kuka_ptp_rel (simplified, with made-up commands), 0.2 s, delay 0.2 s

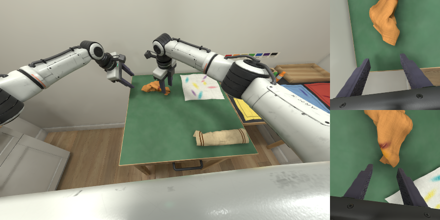R joints 79 3 -79 47 66 -87 -5, 625 -66 872, 15 -9 -98, 74 -65 17, 56. L joints 78 28 -82 61 84 -58 -64, 686 139 892, 37 -32 -87, -92 2 -40, 69. Torso joints 364. Base. Head -6 54. Camera 142 -8 1323, 58 -6 -81, -10 -100 0

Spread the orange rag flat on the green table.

R: PTP_REL {A1 -1.22, A2 0.63, A3 1.66, A4 -0.25, A5 -0.15, A6 1.65, A7 5.86}
R: GRIP(47.7)
L: PTP_REL {A1 -0.68, A2 4.90, A3 1.25, A4 5.73, A5 0.94, A6 0.07, A7 -0.25}
